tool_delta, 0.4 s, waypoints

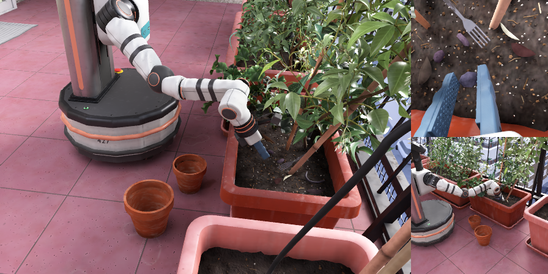R 201 630 880, 53 84 11, 20 0 -98, 31. Camera 905, 2 55 84, 100 -3 0

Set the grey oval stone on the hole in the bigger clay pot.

R498501498500500499491
